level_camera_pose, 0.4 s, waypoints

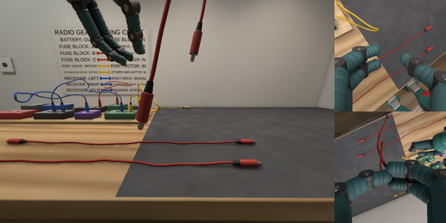R 37 -255 132, -14 98 14, -93 -18 31, 0, tips 0 -7 129, 12 3 130, -12 4 130. L -71 -66 229, 47 82 33, 78 -21 -59, 26, tips 0 22 146, 12 -21 147, -12 -20 146. Base. Head 0 13. Camera 125, 0 22 98, 100 0 0
R509436283486598514407482531000t500500500i500500500m500500500 L482483307547582533578479441026t500500500i500500500m500500500 B500500500 E500500

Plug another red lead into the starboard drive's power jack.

R509434283482598512421478557000t500504497i500497498m500497498 L482484307547582533578479441025i500499499 E498499
